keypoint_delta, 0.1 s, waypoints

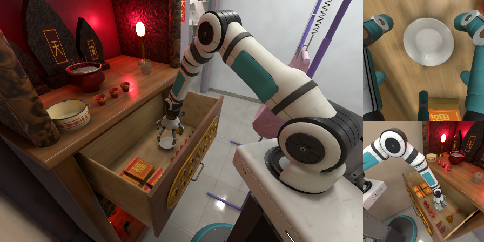R -64 665 746, -14 97 18, -17 16 -97, 127, tips 0 -72 147, 69 -23 147, 42 57 147, -42 58 147, -69 -23 147. Camera 768, 1 61 80, 100 -2 0

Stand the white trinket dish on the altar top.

R486528509505515479510493485t500501500i498501500m499498500r501498500l502501500
